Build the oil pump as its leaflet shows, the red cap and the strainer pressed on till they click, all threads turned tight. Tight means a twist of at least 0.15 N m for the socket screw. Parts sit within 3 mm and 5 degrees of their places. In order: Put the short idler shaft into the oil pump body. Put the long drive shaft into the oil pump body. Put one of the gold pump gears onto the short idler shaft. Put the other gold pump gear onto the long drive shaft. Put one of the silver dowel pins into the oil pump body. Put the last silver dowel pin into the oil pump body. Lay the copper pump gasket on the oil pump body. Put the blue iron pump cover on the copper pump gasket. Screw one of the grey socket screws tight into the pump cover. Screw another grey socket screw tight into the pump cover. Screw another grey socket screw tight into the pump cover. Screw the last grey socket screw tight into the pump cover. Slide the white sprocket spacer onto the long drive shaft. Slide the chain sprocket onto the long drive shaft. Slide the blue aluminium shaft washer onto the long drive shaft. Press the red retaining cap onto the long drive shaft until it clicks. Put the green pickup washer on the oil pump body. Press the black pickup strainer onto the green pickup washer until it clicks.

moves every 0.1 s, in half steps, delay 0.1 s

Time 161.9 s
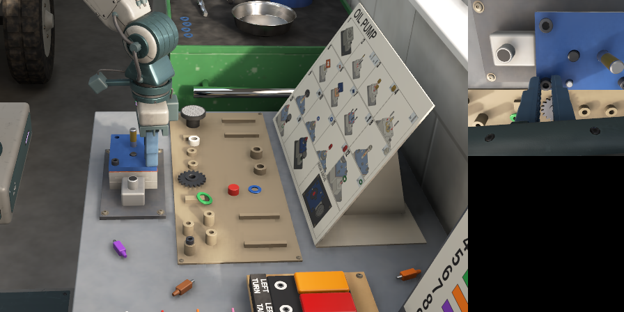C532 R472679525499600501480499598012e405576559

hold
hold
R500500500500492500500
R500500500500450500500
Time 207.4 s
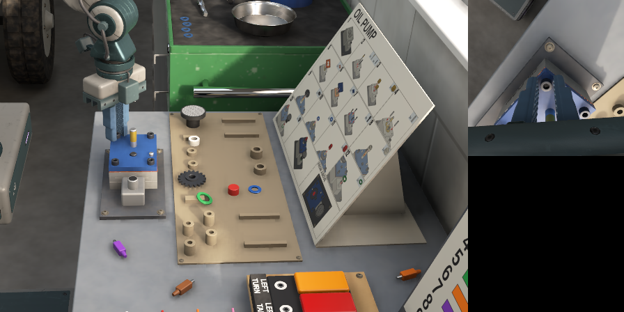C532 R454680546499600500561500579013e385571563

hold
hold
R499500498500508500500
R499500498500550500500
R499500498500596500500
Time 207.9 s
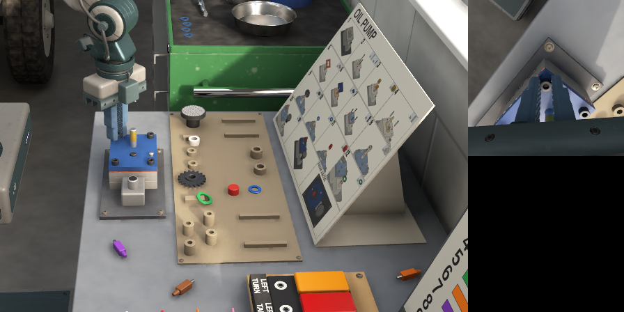C532 R454680546499600500565500576012e384571563

R499500498500618500500
R499500498500622500500
R499500498500624500500
R500500500500624500500
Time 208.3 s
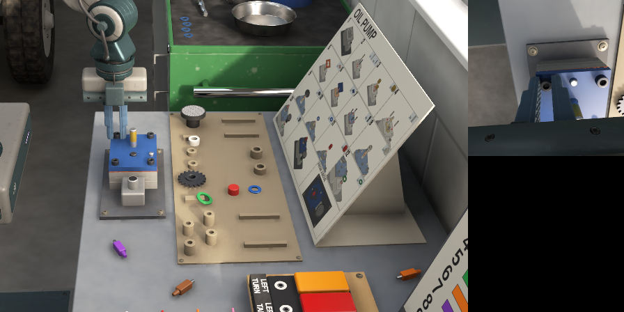C532 R454680546500600500600500502012e384571563

R500500500498624501500
R500500500500622500500
R500500500500622500500
R500500500500622500500
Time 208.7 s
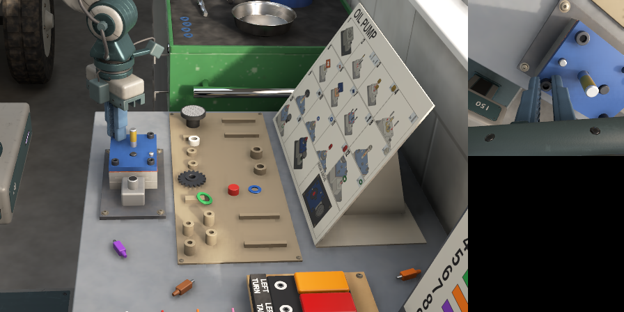C532 R454680546500600500563500423012e384571563

R500500500500622500500
R500500500500622500500
R500500500500622500500
R500500500500624500500
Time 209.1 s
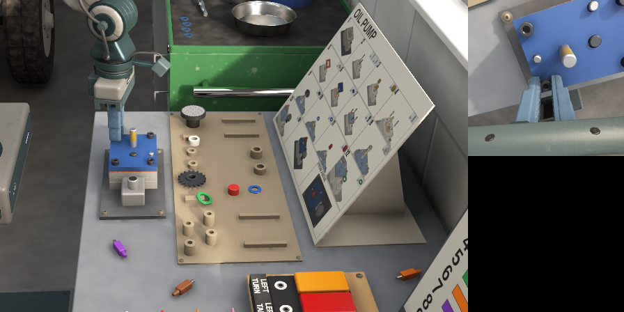C532 R454680546500600500479500402012e384571563

R500500500500624500500
R500500500500622500500
R500500500500622500500
R500500500500622500500
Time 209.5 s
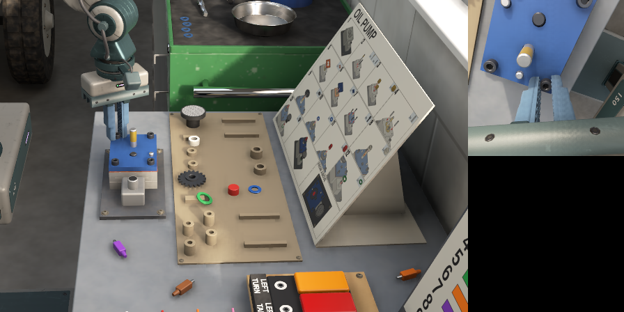C532 R454680546499600500411499455012e385571563

R500500500500622500500
R500500500500624500500
R500500500500624500500
R500500500499624498500
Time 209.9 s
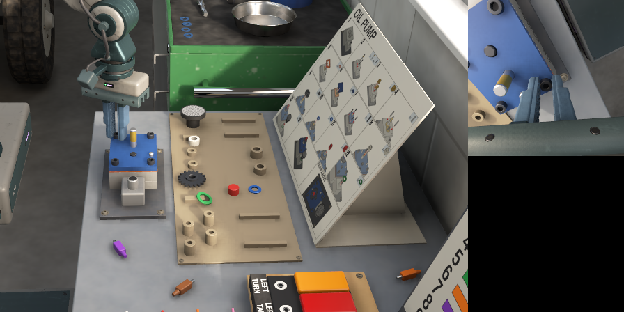C532 R454680546499600500409499542013e385571563

R500500500499624498500
R500500500500614500500
R500500500500572500500
R500500500500528500500
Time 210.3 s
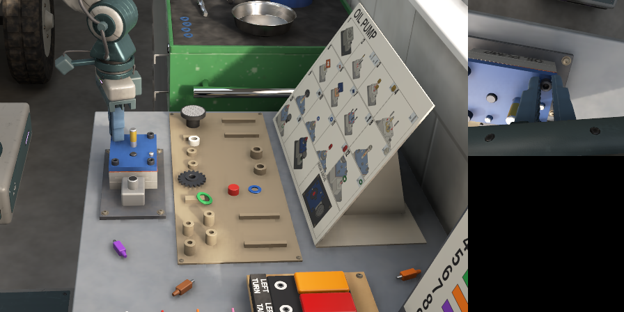C532 R454680546499600500469500595012e385571564

hold
hold
R500500500500502500510
R500500500500502500505
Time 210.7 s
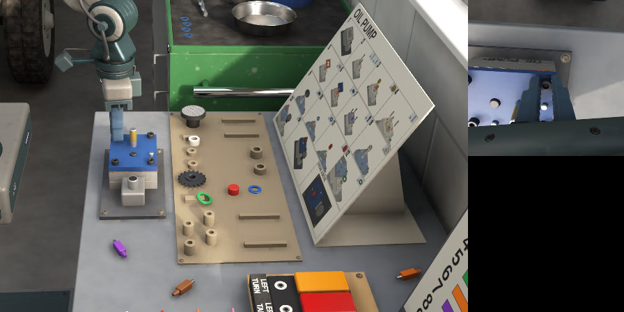C532 R454680546500600500474500597017e385571564

hold
hold
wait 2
R499480498
R500462500
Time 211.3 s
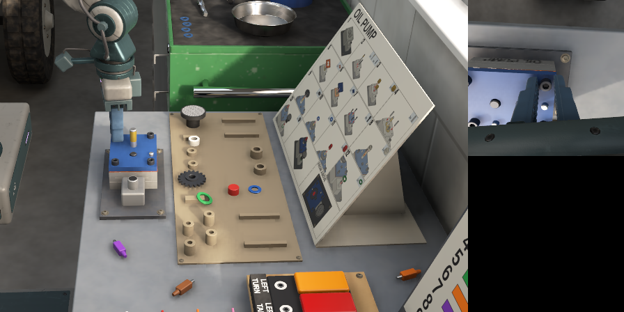C532 R454680546500600500475500597017e385571564

R498448501500498500500
R503446503501494502504
R519462510501476502500
R536486519500454500506
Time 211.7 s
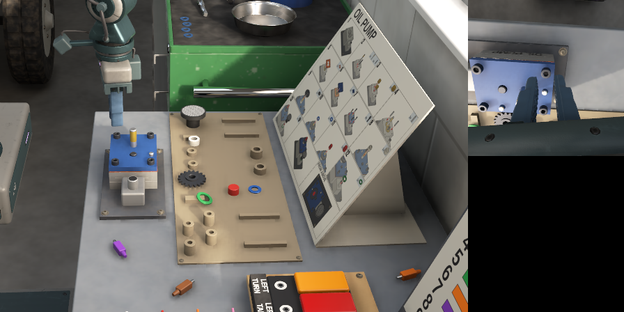C532 R454670546499600500473500596021e379570564

R559500530500426500500
R573500538500406500507
R580502542500396500500
R581504543500392500500
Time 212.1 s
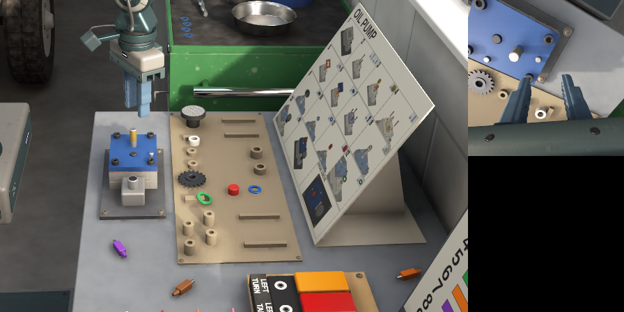C532 R466668552499600500431500572034e388571564

R580514542500392500500
R580530540502398499500
R567556534502414499500
R549572525502436499503
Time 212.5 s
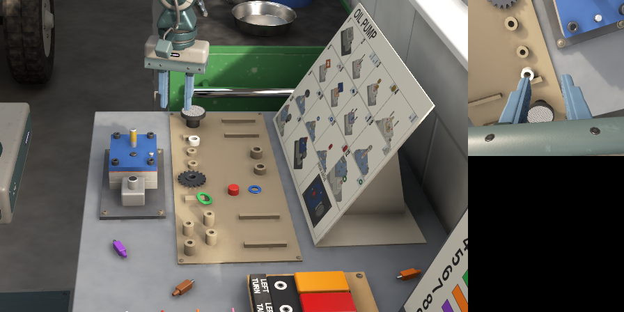C532 R483672561499600500400499503034e404575565

R526564514499464498500
R510542505499486498500
R500520500
hold
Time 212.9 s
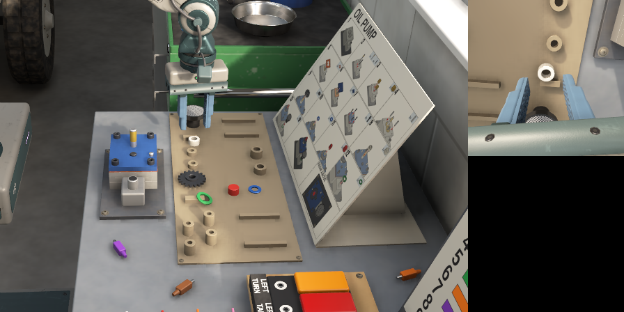C532 R490684565499600500404499472037e415580565

hold
R500500500
hold
hold
hold
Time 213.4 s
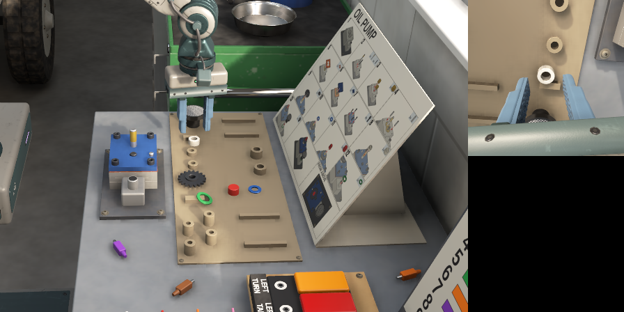C532 R489685565499600500404499472037e415580565

R500510500
R500522500500500500493
R500528500
R500528500
R500522500
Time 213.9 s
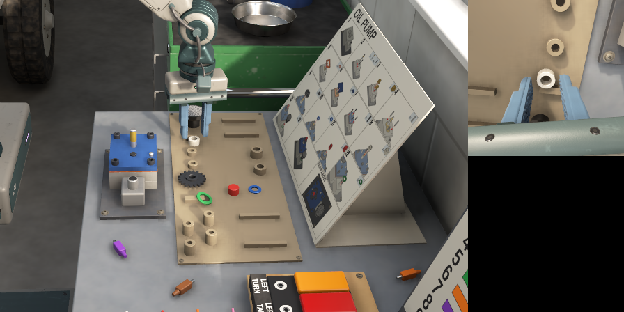C532 R489689565499600500404499472030e417581565

R500516500
hold
hold
R500500500500500500470
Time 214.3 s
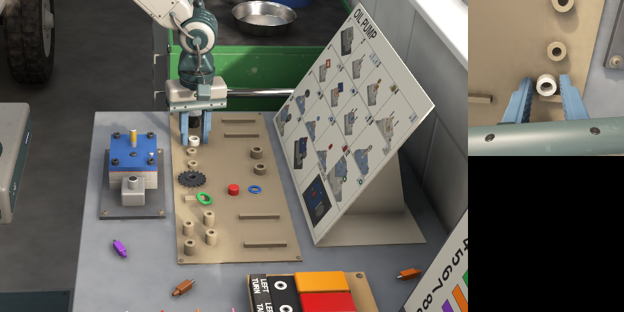C532 R489692565499600500404499472030e419582565

hold
hold
hold
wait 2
R500484500
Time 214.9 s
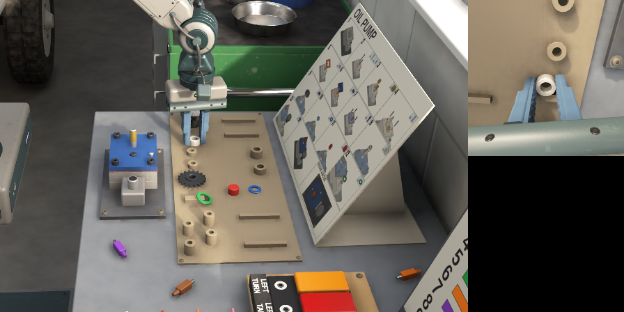C532 R489692565499600500404499472021e419582565

R500466500
R497442499
R494424496
R481414483
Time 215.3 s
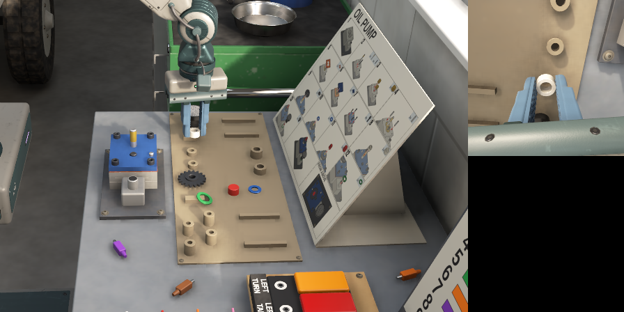C532 R489686565499600500404499472021e415580565

R463420467
R441442447
R425466431
R418486423
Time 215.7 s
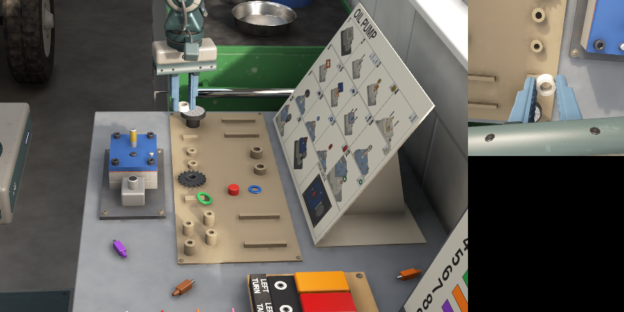C532 R482670558500600500404500472021e402575564

R420494424
R436500440
R453502457
R475504477
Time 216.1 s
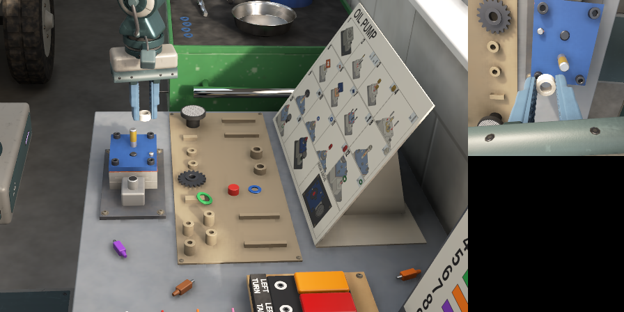C532 R466668543500600500404500472021e389571562

R490506491
hold
hold
hold
